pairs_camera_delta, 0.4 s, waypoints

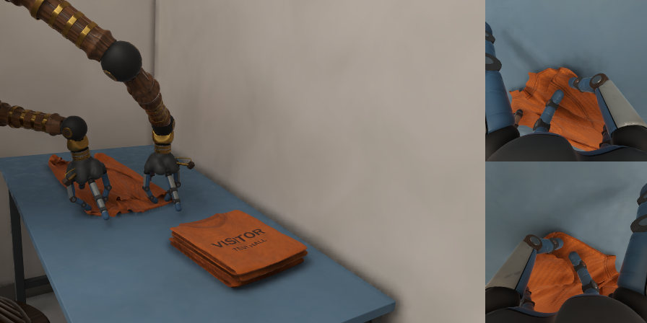R -301 136 1755, -8 95 29, -84 10 -54, 24, tips 0 -22 179, 146 0 157, 0 21 179, -146 0 157. L -513 150 1640, 10 91 40, -84 30 -46, 20, tips 0 20 178, 146 0 157, 0 -20 179, -146 0 157. Base. Camera 1489, 7 -95 -30

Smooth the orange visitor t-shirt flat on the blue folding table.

R: position x=+12 y=+0 z=+8 rotation rx=+0.5 ry=+0.6 rz=+0.1 grip=+2 thumb thumb_x=+0 thumb_y=-2 thumb_z=+1 index index_x=+0 index_y=+0 index_z=+0 middle middle_x=+1 middle_y=+0 middle_z=+0 ring ring_x=+0 ring_y=+0 ring_z=+0 | L: position x=-8 y=+3 z=-3 rotation rx=-0.2 ry=+0.4 rz=+0.3 grip=+6 thumb thumb_x=+0 thumb_y=+6 thumb_z=+3 index index_x=+0 index_y=+0 index_z=+0 middle middle_x=+0 middle_y=-1 middle_z=+0 ring ring_x=+0 ring_y=+0 ring_z=+0 | base forward=+0 left=+0 turn_left=+0.0
